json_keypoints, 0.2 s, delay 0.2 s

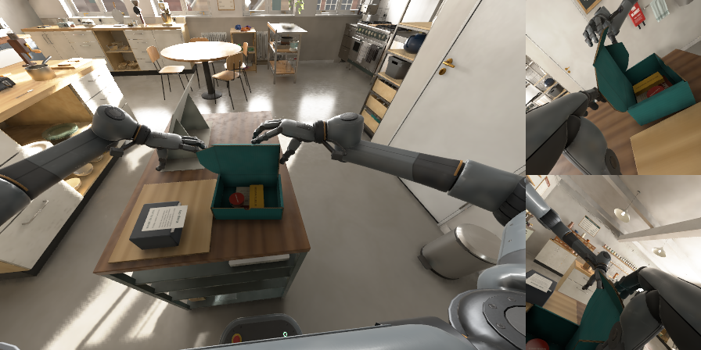R 552 -66 1078, 12 63 -76, 23 73 64, 96, tips 17 -10 123, 29 102 125, 6 103 125, -18 103 121. L 610 230 992, 3 -17 -98, -19 97 -17, 96, tips 17 37 106, 32 -130 106, 6 -131 107, -20 -130 104. Base. Camera 131 -7 1413, 69 -6 -72, -9 -100 0
{"right": {"points": [537.8, -142.2, 1170.0, 538.7, -108.4, 1041.1, 564.9, -23.5, 1115.7], "thumb": [17.0, -9.8, 122.8], "index": [28.7, 102.2, 124.8], "middle": [5.6, 103.1, 124.8], "ring": [-17.6, 103.0, 121.4]}, "left": {"points": [606.5, 250.0, 1110.6, 598.6, 285.6, 982.4, 620.6, 173.5, 1002.4], "thumb": [16.9, 36.7, 106.5], "index": [31.8, -130.0, 106.1], "middle": [5.6, -130.8, 107.1], "ring": [-20.5, -130.5, 103.8]}, "base": [0.0, 0.0, 0.000]}

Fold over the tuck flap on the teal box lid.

{"right": {"points": [516.4, -137.2, 1149.9, 542.4, -105.5, 1023.2, 553.8, -19.7, 1099.6], "thumb": [17.0, -9.7, 123.4], "index": [28.3, 103.3, 124.7], "middle": [5.6, 103.3, 124.8], "ring": [-17.7, 103.2, 121.4]}, "left": {"points": [582.7, 240.4, 1110.5, 578.2, 276.6, 982.3, 589.2, 162.9, 1002.3], "thumb": [17.0, 36.9, 106.4], "index": [31.5, -129.5, 106.7], "ring": [-20.5, -130.3, 104.0]}}
